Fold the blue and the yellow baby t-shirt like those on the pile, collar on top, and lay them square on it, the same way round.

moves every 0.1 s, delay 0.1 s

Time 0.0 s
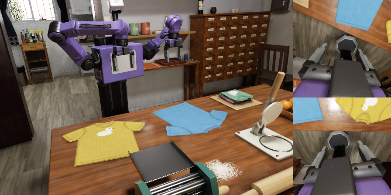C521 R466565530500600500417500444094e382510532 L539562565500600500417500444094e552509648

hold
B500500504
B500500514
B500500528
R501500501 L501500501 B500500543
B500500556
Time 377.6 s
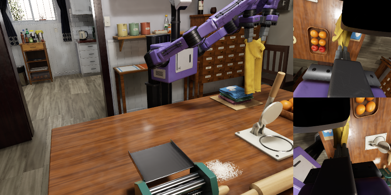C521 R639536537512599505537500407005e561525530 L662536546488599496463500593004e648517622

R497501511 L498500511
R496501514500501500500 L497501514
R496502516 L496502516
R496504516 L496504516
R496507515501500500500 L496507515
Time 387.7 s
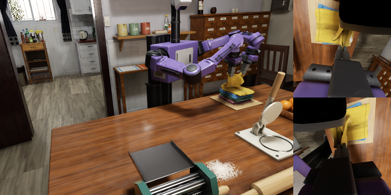C521 R630591562505597523536520409005e559572515 L653591571480597513464480591004e666539648

R506518486506501502500 L505519486506500502500
R505519487506500502500 L505519488507500503500
R504518489507500503500 L505518489507500503500
R503516491506500503500 L504516491506500502500
R503514493505500503500 L503513493505500502500
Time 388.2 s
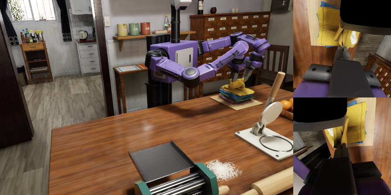C521 R632598557502595531536528411005e557577515 L655598566477595522465471589004e666542638

R502509496504500502500 L502509496
L501505498
hold
hold
L500500500501500500500
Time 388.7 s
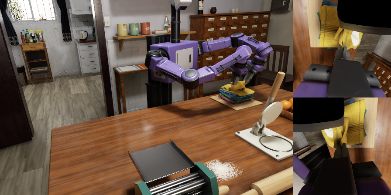C521 R632601555499593536535534413005e556579515 L656601564475593526465467588004e665543634

hold
hold
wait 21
R500501498 L500500499
R501501496501500500500 L501501497502500501500
R502502494503500501500 L502502495503500501500
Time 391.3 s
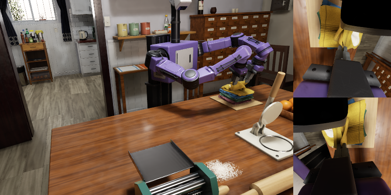C521 R632601555499593536535534413005e556579515 L656601564475593526465466587004e665543633

R503503492504500501500 L503503493504500502500
R503504491504500502500 L503504492505500502500
R504505491504500502500 L504505491505500502500
R503506492504500502500 L503506491
R503507492 L503507492503500501500
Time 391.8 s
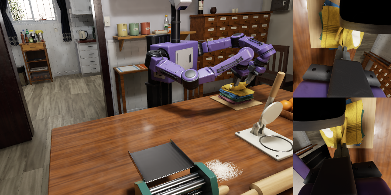C521 R633603552498592540534538414005e556579515 L656602562473592530466462586004e663543628

R502507494503500501500 L503506494
R502506495 L502505496502500501500
hold
L501502499
hold
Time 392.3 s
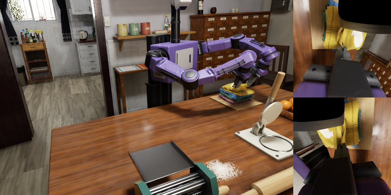C521 R634605550497590543534542416005e556580516 L657605559472590534466458584004e662545623

hold
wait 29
R500501500502500501500 L500501500502501500500
R500503500504500502500 L500503499504501501500
R500505500507500503500 L500505499507501502500
R500507499508500504500 L500507499508500503500
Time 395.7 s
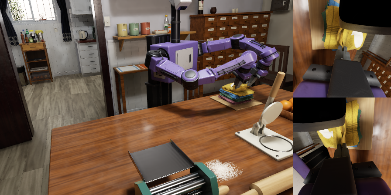C521 R635605550496589545533543416005e557580516 L658605559472589535467457584004e661545622

R500507499508500504500 L500507499508500503500
R500506500507500503500 L500506499507500503500
R500504500505500502500
L500502500
hold
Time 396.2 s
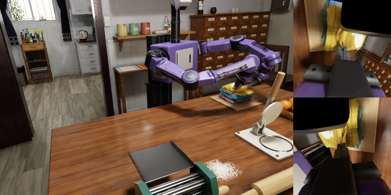C521 R635608550493585553532552421005e557581517 L658608559469585543469448579004e658546616

hold
hold
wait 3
R500498499500500500521 L501499499500500500521
R501497497 L501498498
R501496495 L502496495
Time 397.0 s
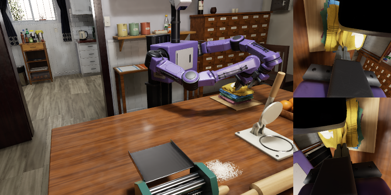C521 R635608549493584554531553421019e557581517 L658608559469584544469447579010e658547615

R502495493499500500500 L503495493
R503493492498500500500 L503493492499500499500
R504491491497500499500 L504491491497500498500
R504489491496500498500 L504489491496500498500
R503488492495500498500 L503488492495500498500e501498503
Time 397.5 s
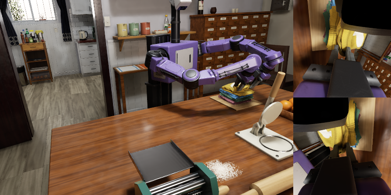C521 R635606547493585553531552421026e558579517 L659606556469585543469448579025e657546613

R502488494493500497500 L502488494493500497500
R502487496492500497500 L501488496492500497500
R501487497491500496500 L501487497491499496500
R501486499490500496500 L501486498490500496500
R500486499491500496500 L501486499491500496500
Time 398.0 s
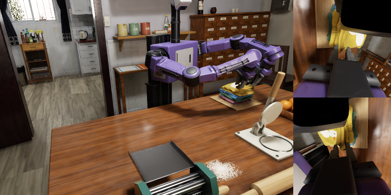C521 R637601545496589545533544417026e558575516 L660602554472589536467456583025e658544616

R500487499491500496500 L500487499491500496500
R500489499493500497500 L500488500493500497500
R500491500494500497500 L500491500494500498500
L500494500
L500497500498500499500
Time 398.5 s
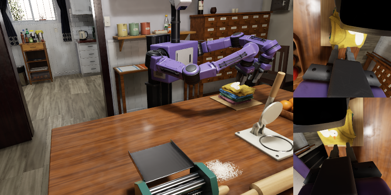C521 R637597544500593536535534412026e558572514 L660597554476593526465466587025e661542622

hold
hold
hold
L500500500
hold
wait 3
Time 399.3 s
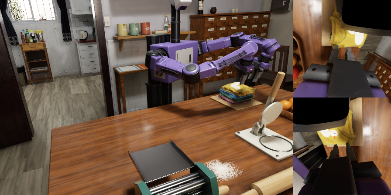C521 R637596544501594533535531412026e558571514 L660596554477594524465469588025e661541623

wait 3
R500499500500500500534 L500499500500500500534
R498494501498500500500 L500494502498500500500
R496488502496500499500 L500488504496500499500
R493479504494500498500 L500479507494500498500
R490472506492500497500 L500471511492500497500
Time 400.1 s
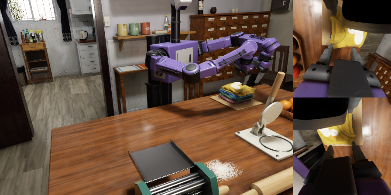C521 R636594545501595532535529411060e558570514 L660594554477595522465471589059e661541625

R487465509490500496500 L500465514490500496500e506488533
R485462511489500495500 L500461518489500496500
R483460514489500495500 L501460521489500496500
R481460516490500496500 L501460524490500496500
R479460518491500497500 L500460527491500496500
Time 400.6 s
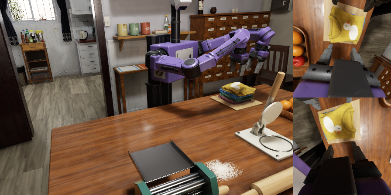C521 R631581548506598519537515408060e556563512 L660581560482598509464485592059e664536636

R479462519492500497500 L499461528492500496500
R479465520492500497500 L499464529492500497500
R480469520493500497500 L499469529493500497500e499497536
R483474518494500498500 L500475525494500498500
R486480515495500498500 L500481520496500498500
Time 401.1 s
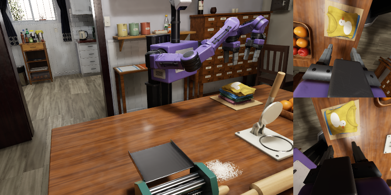C521 R624568556511599508537504407060e556554511 L660568570486599498463497593059e664532652

R491488510 L500488513
R495494505
hold
L500499501500500500500
L500500500
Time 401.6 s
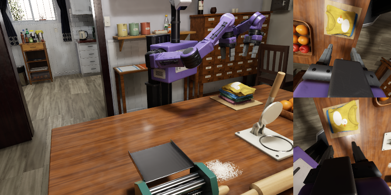C521 R621564559512599505537500407060e556549512 L660564575488599495463500593059e664532658

hold
L499501500500500500464
L496507499
L493515498500500499500
L488527498501500498500
L485537497501500497500
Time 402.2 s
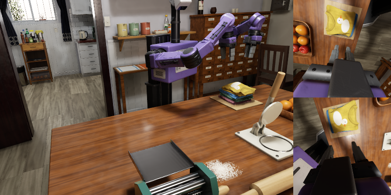C521 R621564559512599505537500407060e556549512 L660565575488599495463500593023e664532658

L481547497502500496500
L480554496502500496500e507519497
L479558496502500495500
L480560496501500495500
L482558496501500495500
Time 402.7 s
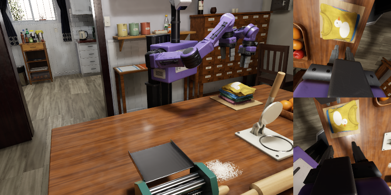C521 R621563559512599505537500407060e556549512 L653582573493600498463500593023e666538657

L485554497501500495500
L488544497502500496500e504514489
L491535498e503512490
L494522499501500498500e502509494
hold
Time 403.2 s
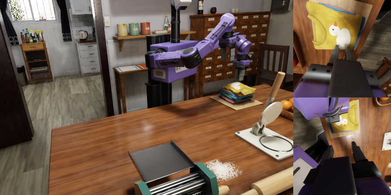C521 R621564559512599505537500407060e556549512 L648600572499600499463500593023e668543654

hold
L500501500
hold
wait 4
L500502500
L500504500
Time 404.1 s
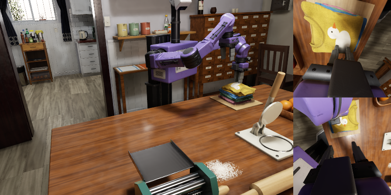C521 R621564559512599505537500407060e556549512 L647605572500600500463500593023e668545653

L500506500
L500507500
L500508500
L500508500
L500508500
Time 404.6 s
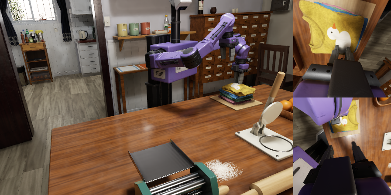C521 R621564559512599505537500407060e556549512 L647607572500600500463500593023e668545653

L500508501
L500508501
L500508500
L500508500
L500508500
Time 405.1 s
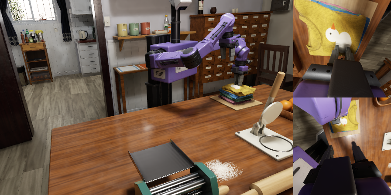C521 R621564559512599505537500407060e556549512 L647610572500600500463500593023e668547653

L500509500
L501509500
L501508500
L500507500
L500506500
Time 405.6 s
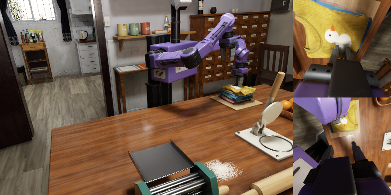C521 R621564559512599505537500407060e556549512 L647613572500600500463500593023e668548653

hold
hold
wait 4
L500500500
L500496500
L500490500500501499500
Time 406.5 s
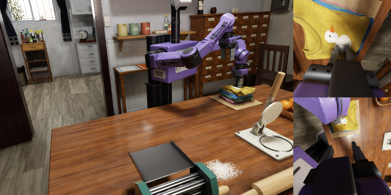C521 R621564559512599505537500407060e556549512 L647614572500600500463500593023e668548653

L500481500e499494501
L500474500e499493503
L501467501
L502463501500500501500
L504460501500500502500
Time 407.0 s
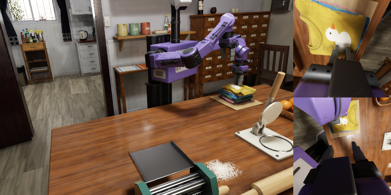C521 R621564559512599505537500407060e556549512 L647608572501600500463500593023e668546653

L506459501499500503500
L508459502499500503500
L510460502498500503500
L511460503499500503500
L512460502499500503500e497490506
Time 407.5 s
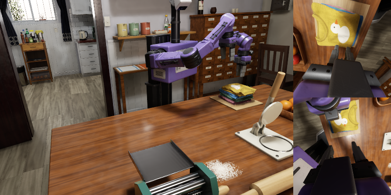C521 R621564559512599505537500407060e556549512 L650593573498600499463500593023e667540656

L513460503499500504500
L513461503499500504500
L514461503498500504500
L514462503
L514464503498500503500
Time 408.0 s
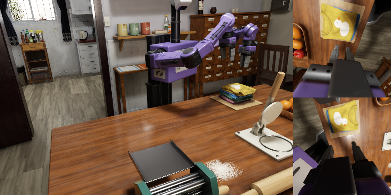C521 R621564559512599505537500407060e556549512 L655578574493600497463500593023e665536658

L514467503499500503500
L512472502
L510479502499500502500
L506486501
hold
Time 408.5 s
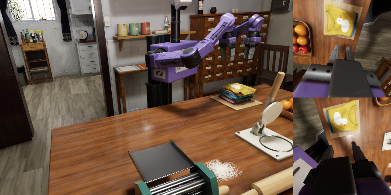C521 R621564559512599505537500407060e556549512 L659566575489599495463500593023e664532658

hold
hold
hold
R490498506500500500530 L501497511501500500540
R481495513 L503495522501500501540e499505517
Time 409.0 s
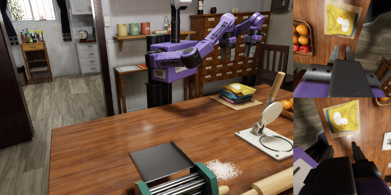C521 R621564559512599505537500407060e556549512 L660564575489599495463501593023e663531658

R472493519 L505492532501500501540
R470492521 L505492535500500501534
R477494516500499500500 L504493527
L502496516
hold
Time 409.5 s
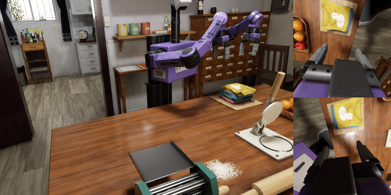C521 R612561565512599504537500407090e555549511 L662561585488599495463500593090e663533667

hold
hold
hold
hold
hold
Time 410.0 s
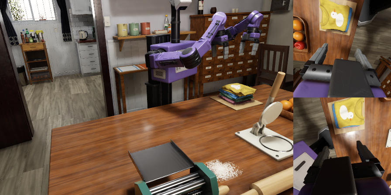C521 R611561566512599505538500407090e555549511 L662561586488599495463500593090e663534668

L500500500
hold
hold
hold
hold
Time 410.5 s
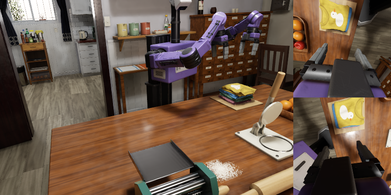C521 R611561566512599505538500407090e555549511 L662561586488599495463500593090e663534668

hold
hold
hold
hold
hold
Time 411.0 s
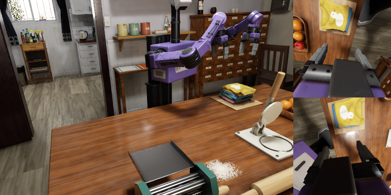C521 R611561566512599505538500407090e555549511 L662561586488599495463500593090e663534668

done
